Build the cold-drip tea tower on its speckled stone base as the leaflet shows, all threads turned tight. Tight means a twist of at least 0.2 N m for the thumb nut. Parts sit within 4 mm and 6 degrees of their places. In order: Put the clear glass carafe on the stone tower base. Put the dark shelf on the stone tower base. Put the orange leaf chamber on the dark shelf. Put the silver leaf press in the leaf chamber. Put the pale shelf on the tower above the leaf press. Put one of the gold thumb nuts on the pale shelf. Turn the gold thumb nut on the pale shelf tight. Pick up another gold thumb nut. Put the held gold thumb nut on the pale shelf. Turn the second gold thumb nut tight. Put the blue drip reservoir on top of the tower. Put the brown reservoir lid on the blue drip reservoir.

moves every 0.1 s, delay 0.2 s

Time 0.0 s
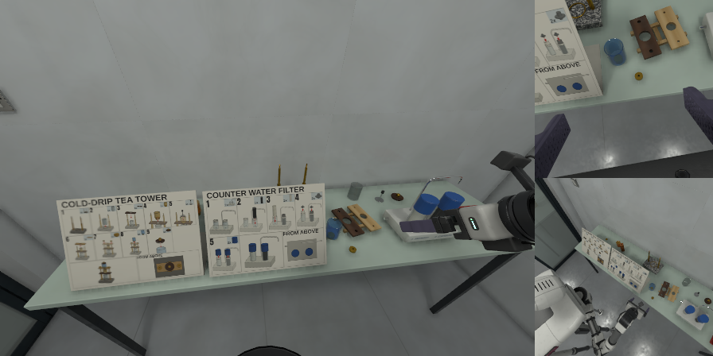C534 R586571312488578562598501518110e586591214

hold
R500497500
R500491500e500491500
R500482500e500482500
R500476500e500476500
R500474500e500475501
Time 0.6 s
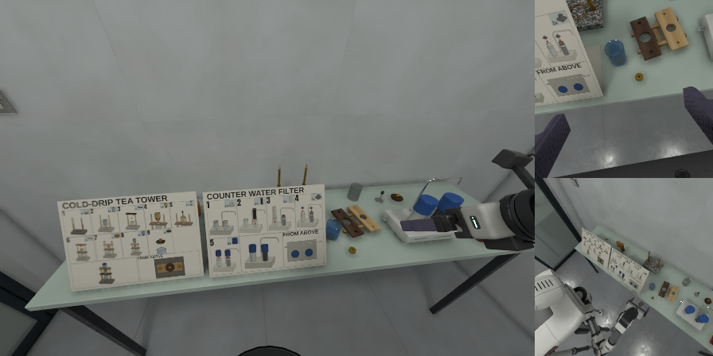C534 R586570312488578562598501518110e587590214

R500476500e500476500
R500480500e499479499
R500488500e499487499
hold
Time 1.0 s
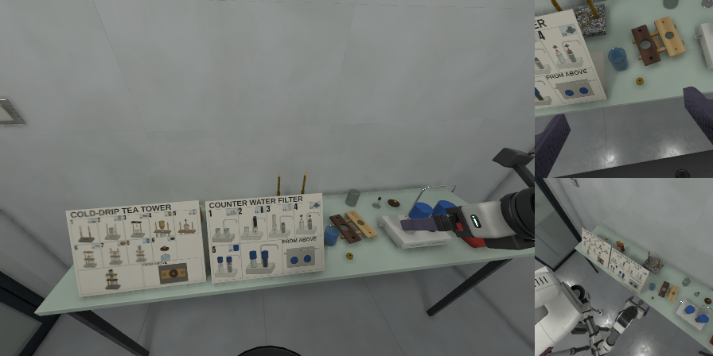C534 R586570312488578562598501518110e587590214

hold
hold
hold
hold
